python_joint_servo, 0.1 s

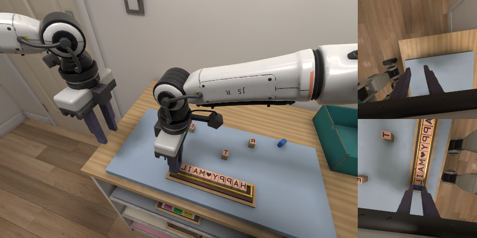R joints 102 -5 -111 83 -75 70 -1, 403 88 66, 0 0 -100, -100 10 0, 23. L joints 123 58 -123 114 -77 79 134, 412 284 141, 0 0 -100, 100 -10 0, 38. Torso joints 340. Base. Camera 149 19 512, 69 16 -71, 23 -97 0
right.servo_j([1.774, -0.095, -1.929, 1.445, -1.309, 1.230, -0.016])
right.gripper.move(0.023)
left.servo_j([2.142, 1.017, -2.155, 1.989, -1.337, 1.379, 2.339])
left.gripper.move(0.038)
torso.move(0.340)
base.move(0.000, 0.000, 0.000)

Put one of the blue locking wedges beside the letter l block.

right.servo_j([1.773, -0.095, -1.930, 1.445, -1.310, 1.228, -0.006])
right.gripper.move(0.038)
